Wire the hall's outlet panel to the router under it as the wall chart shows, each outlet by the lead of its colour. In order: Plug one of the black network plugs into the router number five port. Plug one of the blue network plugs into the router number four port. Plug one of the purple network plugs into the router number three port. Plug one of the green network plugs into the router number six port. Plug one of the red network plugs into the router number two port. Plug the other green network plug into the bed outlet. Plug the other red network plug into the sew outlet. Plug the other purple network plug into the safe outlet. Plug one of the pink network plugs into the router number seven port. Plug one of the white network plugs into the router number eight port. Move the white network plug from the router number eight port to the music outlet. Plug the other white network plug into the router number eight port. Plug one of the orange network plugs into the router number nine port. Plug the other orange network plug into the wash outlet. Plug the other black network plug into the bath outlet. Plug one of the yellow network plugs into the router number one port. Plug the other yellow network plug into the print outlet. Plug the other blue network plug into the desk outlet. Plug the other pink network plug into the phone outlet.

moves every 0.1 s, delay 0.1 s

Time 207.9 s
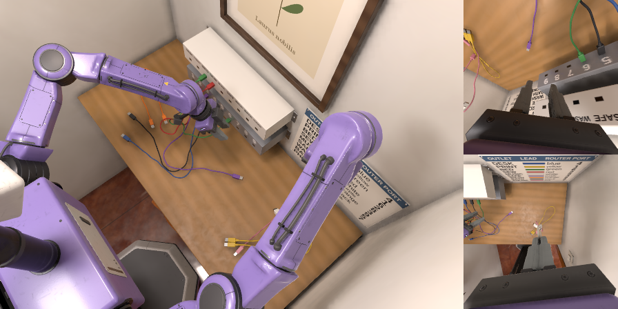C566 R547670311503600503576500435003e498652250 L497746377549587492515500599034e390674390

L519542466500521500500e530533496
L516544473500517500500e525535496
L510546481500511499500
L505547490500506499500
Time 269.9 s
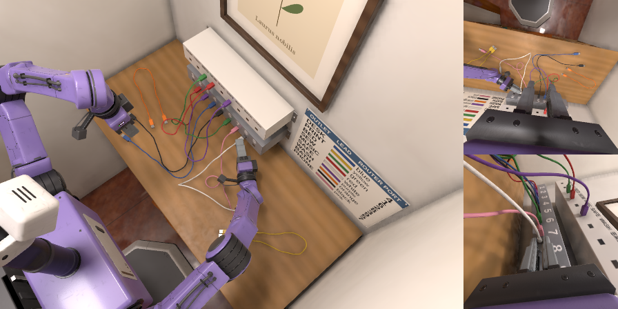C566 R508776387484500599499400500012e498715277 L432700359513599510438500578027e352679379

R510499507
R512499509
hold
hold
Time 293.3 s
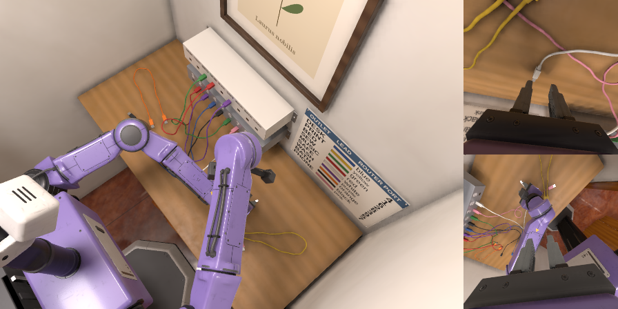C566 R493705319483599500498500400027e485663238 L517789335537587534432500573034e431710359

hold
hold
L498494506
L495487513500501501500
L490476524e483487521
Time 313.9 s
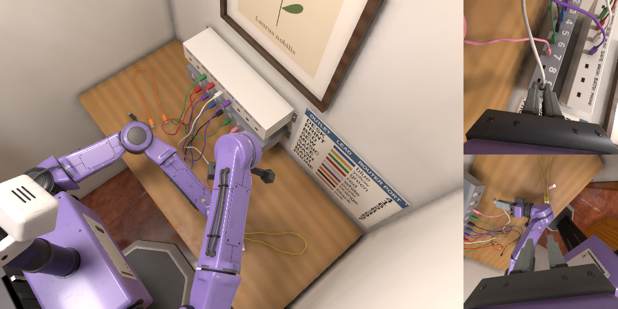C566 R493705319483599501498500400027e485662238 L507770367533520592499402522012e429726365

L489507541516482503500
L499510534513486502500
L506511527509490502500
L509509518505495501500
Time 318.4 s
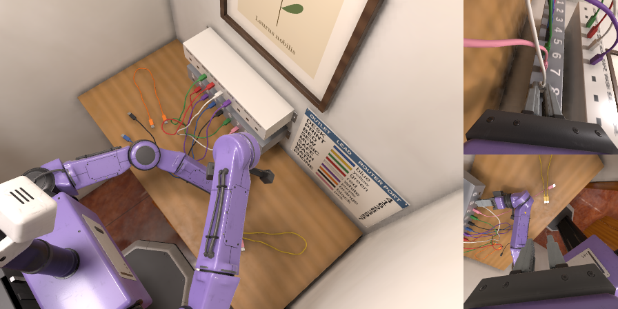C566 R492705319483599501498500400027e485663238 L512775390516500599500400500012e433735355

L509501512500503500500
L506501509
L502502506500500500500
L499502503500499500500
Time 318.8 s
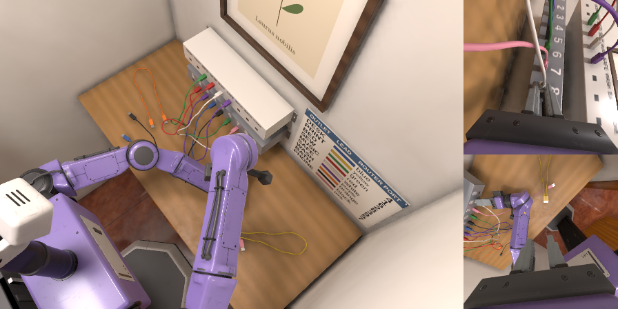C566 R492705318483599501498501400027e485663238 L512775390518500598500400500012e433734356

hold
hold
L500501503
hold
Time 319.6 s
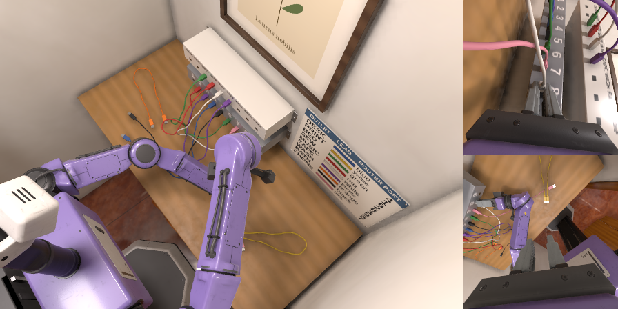C566 R493705319483599501498500400027e485663238 L512775390516500599500400500012e433734356

L504501503500489500500
L507502506
L510501509
L511501511500501500500
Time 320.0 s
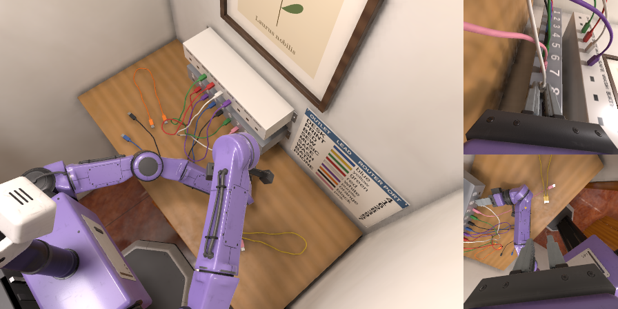C566 R492705318483599501498500400027e485663238 L512775389504500600500400500012e436739347

L512501512
R507503504 L511501510
L509501508
L505501505500501500500
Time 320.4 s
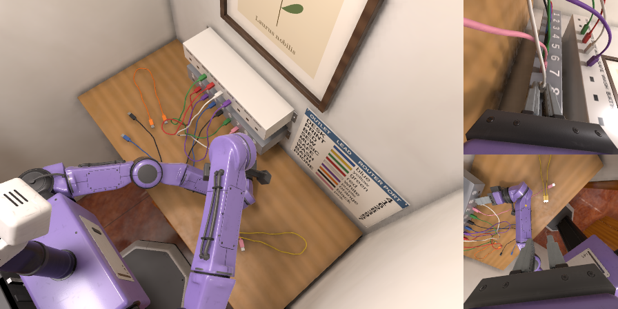C566 R491704318484599501498501400027e485663238 L512775389503500600500400500012e437741343

L503501503500500500500
L503501502
R503502502 L502501503
hold
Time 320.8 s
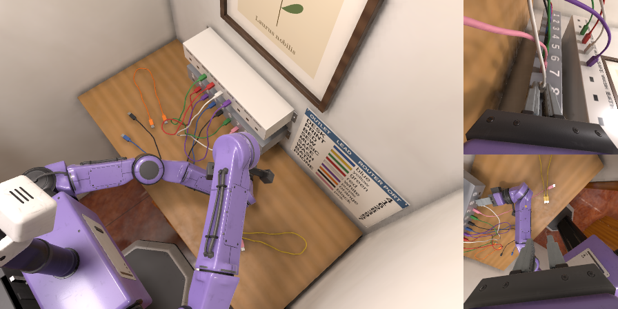C566 R493705319483599501498500400027e485663238 L512775389502499600500400499012e437739345

hold
hold
L503501502499500500510
hold
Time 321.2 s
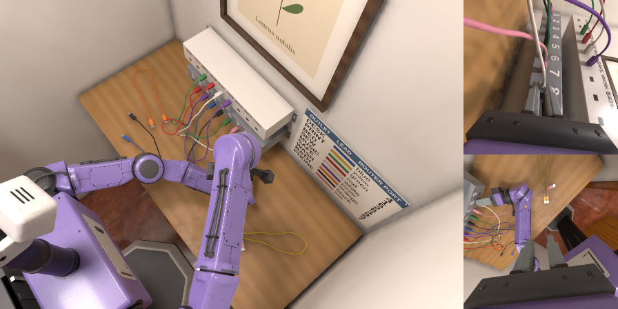C566 R493705319483599501498500400027e485663238 L512775389503500600500400500012e437739346

L503501502500500500514
hold
L502499501
L503499496500501500500
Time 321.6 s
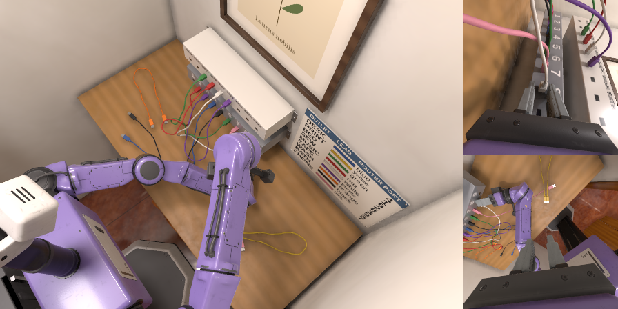C566 R493705319483599501498500400027e485663238 L512776389502500600500400500026e437740345

L503499488
L502498474e501503495
L499499462500501500500
L495496460498503500500
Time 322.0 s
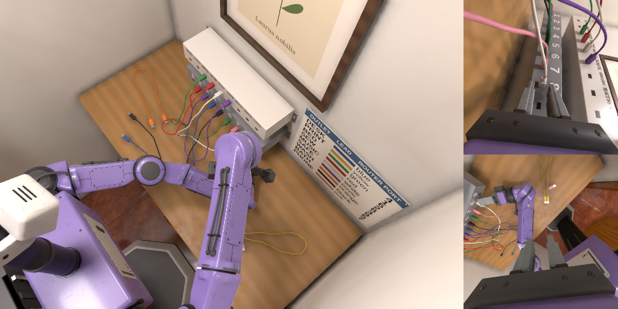C566 R493705319483599500498500400027e485663238 L513776384503500600500400500027e437740344

L492492465495506499500
L488485480490510499500
L486479493487514498500
L484474502484516498500e473463559
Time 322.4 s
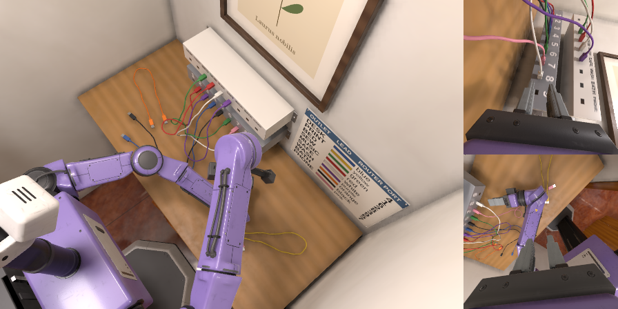C566 R493705319483598501498500400027e485663238 L510773373512508599500400508027e435736350

L482473505483517499500e467464556
L482472506483517500500e463466550
L482472506484517501500e459469545
L482472505484517501500
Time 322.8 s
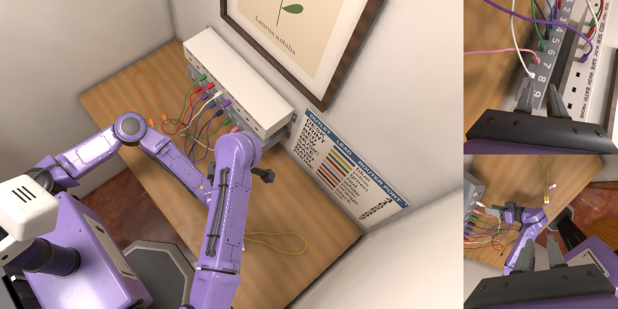C566 R493705319483599501498500400027e485663238 L504763374532527591503404528027e425724370

L482473505483517502503
L482472504483517503500
L482472504483517503500
L482472503484518504500e446489525
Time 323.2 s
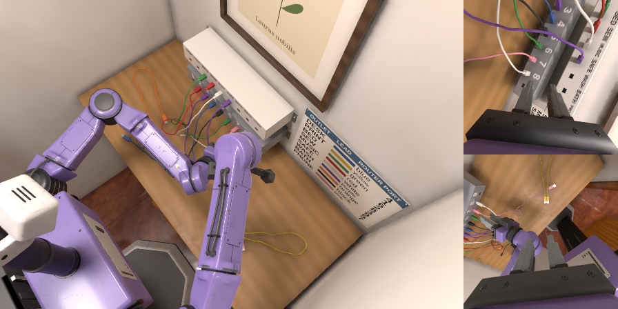C566 R493705319483598501498500400027e485662238 L498754376549545575513412545030e409714384

L481472503484518504500e444494522
L478474505484518505500
L474477509484518506504
L467484516484517506500
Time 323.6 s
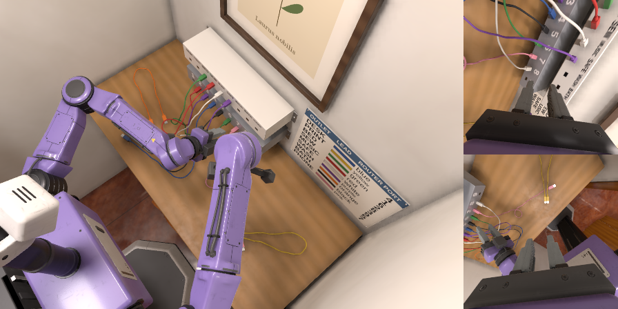C566 R493705319483598501498500400027e485663238 L491744377560561552529423557030e390711392

L459493524483517507500
L451501530483516507500e429516502
L447506534483516508500e431519497
L445509536483516509500
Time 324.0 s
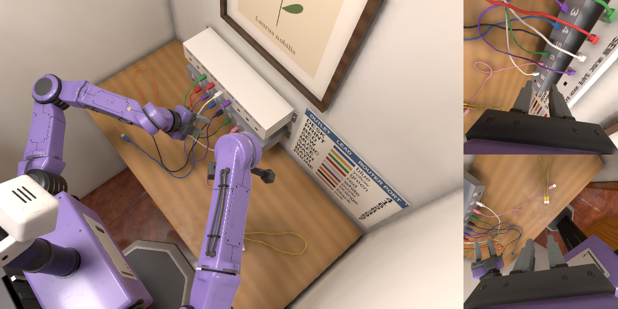C566 R493705319483598501498500400027e485663238 L476742385562574527547438563034e366713396

L444509537483516510500
L444509536483516510500
L443510536483516511500
L443511536484516511500
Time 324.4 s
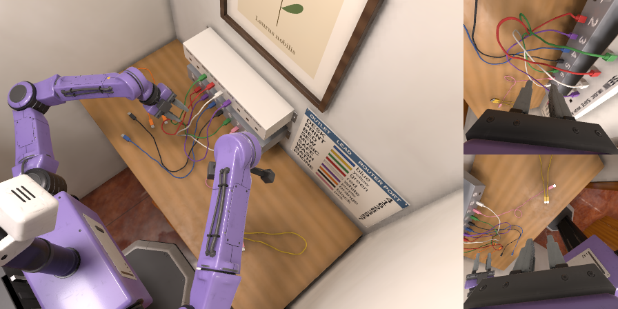C566 R493705319483599501498500400027e485662238 L457745398555584500566457562034e347718393

L443512537484515511500
L443514537485515512500
L444518536485515513500
L448526532486515512500
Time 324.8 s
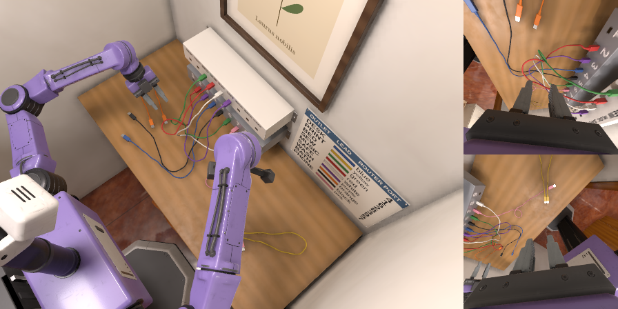C566 R493705319483599501498500400027e485662238 L437750411541588475581478554034e340719391

L453535528488514512500
L463545523491511510500
L472553517493508507500e509511505
L482556511496504504500e506513504
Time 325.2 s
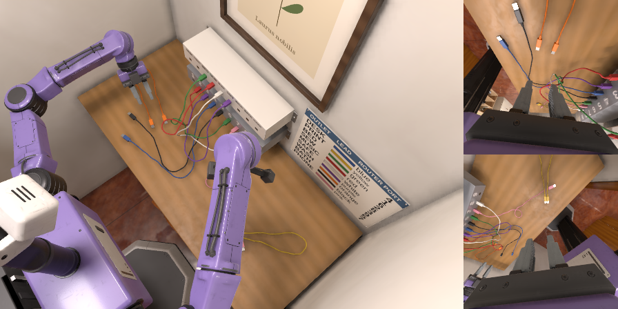C566 R493705319483599501498500400027e485662238 L422762421524587457590496543034e343720392

L490554505498502503500e504512501
L496550502e505510501
L498546501e504509501
L499536500e503507501
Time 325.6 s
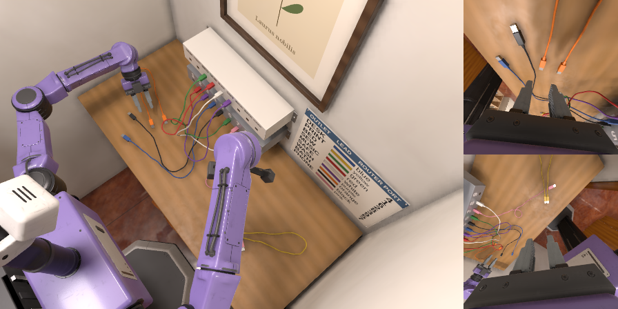C566 R493705319483599501498500400027e485663238 L418781423519587454592501540034e346724393

L500525500e502506500
L500513500
hold
L500501500
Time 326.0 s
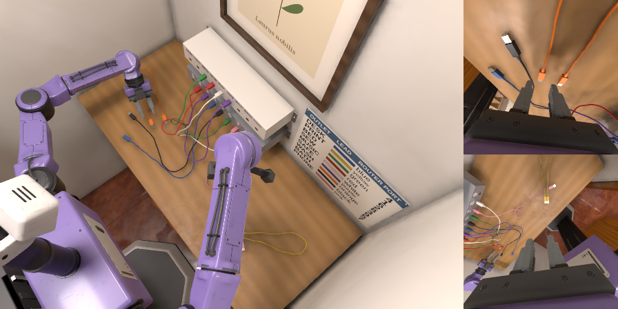C566 R493705319483599500498500400027e485663238 L418790423519587454592500540034e347726393

hold
hold
L501504498500501500500
L501509496
L502517493500502499500
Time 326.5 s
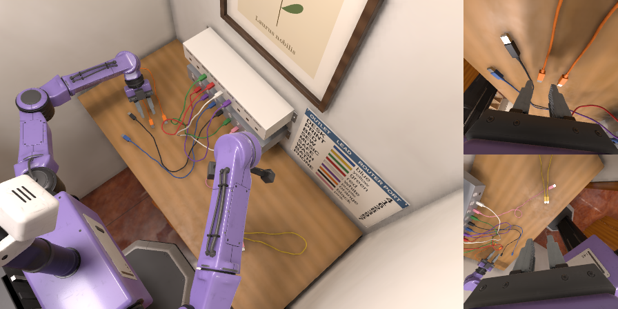C566 R493705319483599500498500400027e485663238 L419791423519587454592500540034e347727393

L503522492500503499500
L503523494
L502521496
L501515499
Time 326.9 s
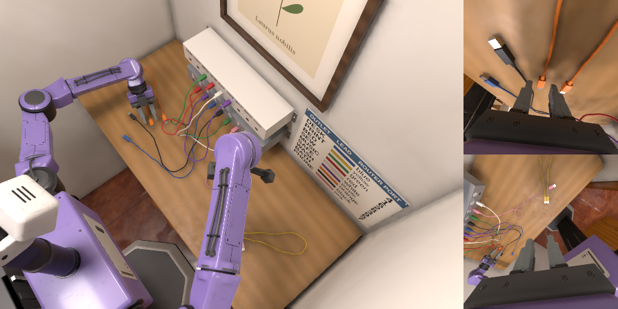C566 R493705319483599501498500400027e485663238 L419798421519587454593500537034e348728393

L500509499
L500504500
hold
hold
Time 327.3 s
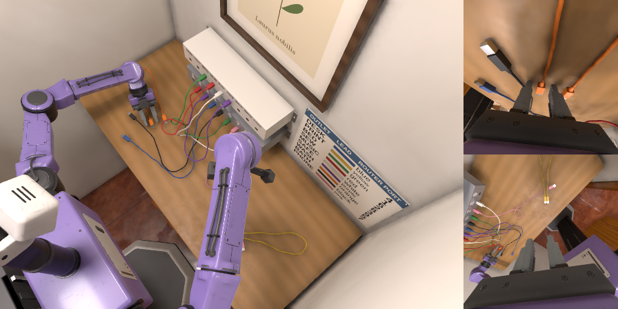C566 R493705319483599501498500400027e485663238 L420801420519587454593499537034e349729393

hold
L500501500500500500466
hold
hold
L500501500
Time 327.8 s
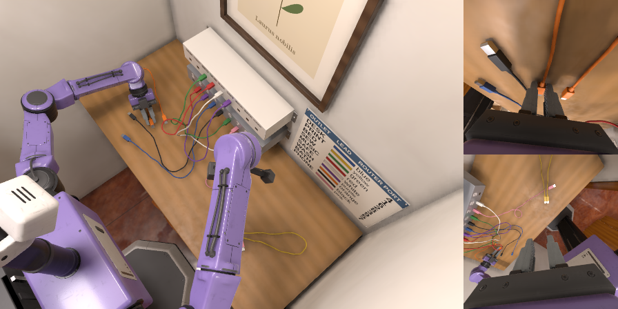C566 R493705319483599501498500400027e485663238 L419801420519587454593499537014e349729393

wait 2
L500498500
L500494500
L499484499
L498475497501499501500
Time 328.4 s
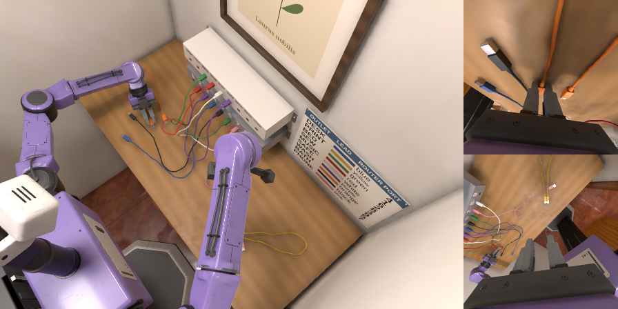C566 R493705319483599500498500400027e485663238 L420800421519587454593500537014e349729393

L494469493503495502500
L490468487506491503500
L485470481508487504500
L482474477510485506500
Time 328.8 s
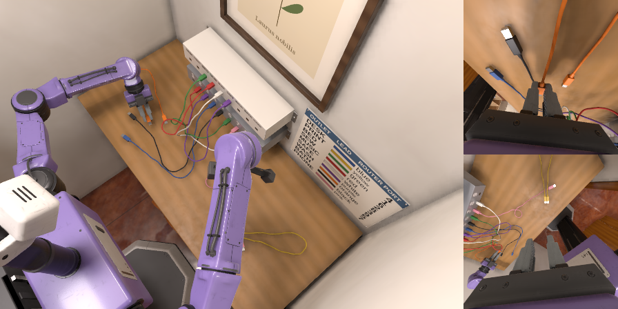C566 R493705319483598500498500400027e485663238 L418791419519589458591500542014e342726391

L486478473509483506500
L493481469508481506500
L507486464506480505500
L519490461504479504500
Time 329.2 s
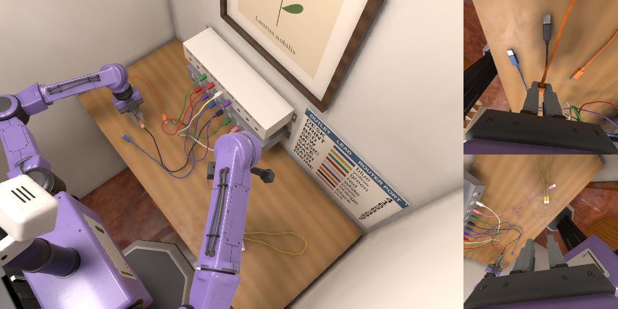C566 R493705319483599500498500400027e485663238 L413783410520594473580499559014e328723384

L527493458502479503500
L531494456501478502500
L532494456501478502500
L533494456501478502500
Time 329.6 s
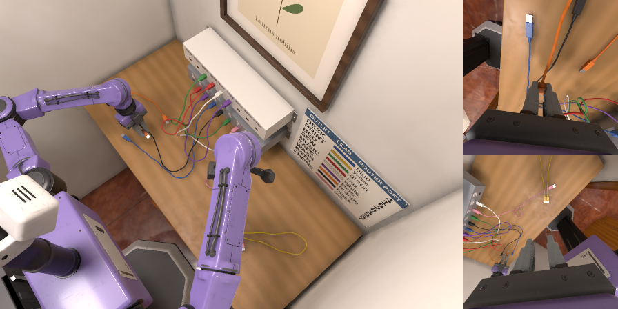C566 R493705319483599500498500400027e485663238 L420780395522596483562500578014e327723383

L532494456501478502500
L532494455501477502500
Re500500501 L532494455501477502500e537501519
L533494456500477502500
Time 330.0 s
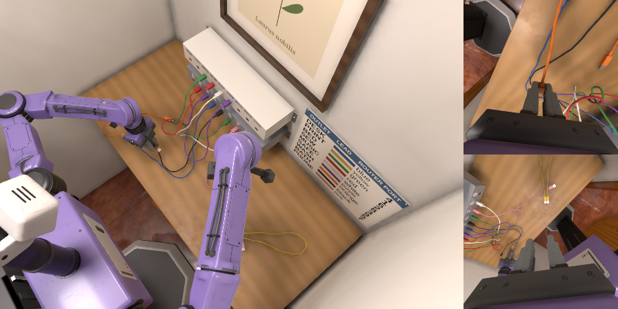C566 R493705319483599500498500400027e485663238 L432778379523597491539500592014e335723388

L534495458500478502500
L536494461500478501500
L540493467500478499500
L546491473500478496500e558495508
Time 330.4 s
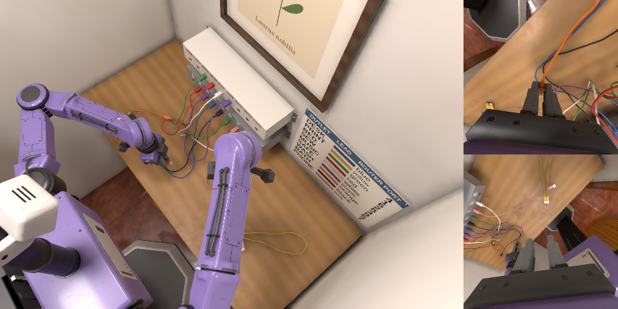C566 R493705319483599500498500400027e485663238 L443776364522598498512500599014e353722395

L551490479500478493500
L554490483500478492500
L555489486501479491500
L555490488502479492500
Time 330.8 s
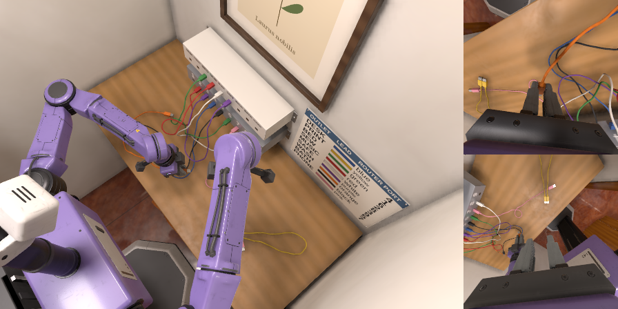C566 R493705319483599500498500400027e485662238 L461772355527596505485499599014e374719396

L554491494503480492500e550492489
L553493503503481492500e543495488
L551495516503483492500e535500488
L549498528504484492500e527502490
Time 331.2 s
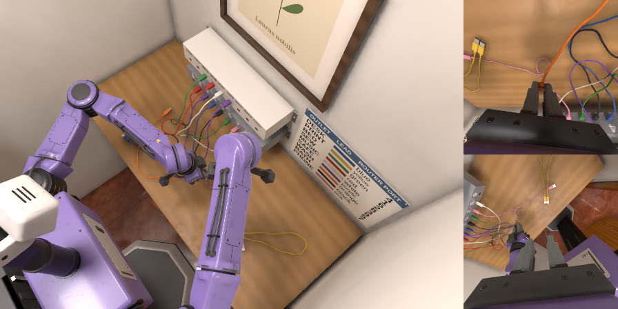C566 R493705319483599501498500400027e485662238 L480769352533593515462499592014e393716392

L548500536504485492500e524504490
L546501539504486493500e524504489
L544505538504488494500e522506489
L541508536504490495500e523511488
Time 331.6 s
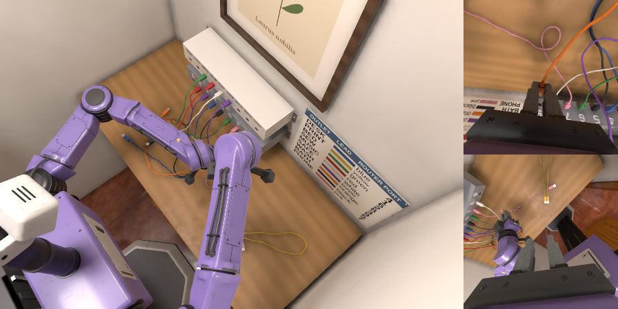C566 R493705319483599500498500400027e485662238 L497769363537589525445500584014e403717388

L535513532503493496500
L528515527
L519514520
L511509513
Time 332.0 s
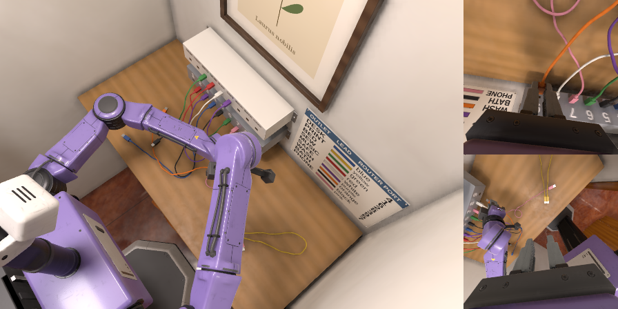C566 R493705319483599500498500400027e485662238 L511773373538587532437499578014e410720384

L505505507
hold
hold
L500500501
